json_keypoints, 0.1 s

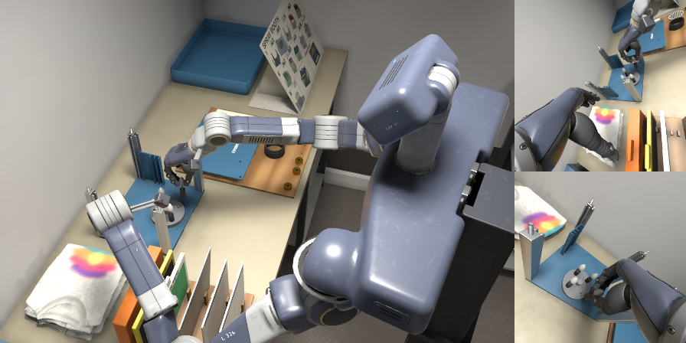R 634 -101 948, 0 0 -100, 98 21 0, 10, tips 15 33 124, 23 56 125, 7 59 126, -10 43 56, -22 42 51. L 571 189 1081, 0 0 -100, -77 63 0, 96, tips 15 12 123, 21 -106 124, 4 -106 125, -13 -107 122, -28 -104 102. Base. Camera -48 700 2055, 34 -61 -72, -88 -48 0
{"right": {"points": [634.7, -101.3, 1068.5, 619.8, -104.5, 948.5, 648.8, -98.2, 948.4], "thumb": [15.1, 33.3, 124.5], "index": [23.5, 56.4, 125.1], "middle": [6.6, 59.4, 125.5], "ring": [-10.5, 43.3, 55.5], "little": [-22.2, 41.9, 50.7]}, "left": {"points": [571.8, 189.1, 1201.1, 526.5, 225.7, 1081.3, 616.2, 152.2, 1081.0], "thumb": [15.0, 12.0, 123.1], "index": [21.1, -105.6, 124.2], "middle": [4.0, -106.2, 125.3], "ring": [-12.6, -106.9, 121.5], "little": [-28.1, -104.4, 102.2]}, "base": [0.0, 0.0, 0.000]}

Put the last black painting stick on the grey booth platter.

{"right": {"points": [653.9, -95.7, 1053.9, 644.6, -97.5, 933.8, 664.2, -93.2, 933.9], "thumb": [15.8, 46.0, 120.8], "index": [22.5, 52.4, 123.9], "middle": [6.1, 51.0, 121.7], "ring": [-10.7, 43.6, 55.4], "little": [-21.7, 41.9, 50.6]}, "left": {"points": [571.7, 188.9, 1201.6, 526.4, 225.6, 1081.7, 616.1, 152.0, 1081.5]}}
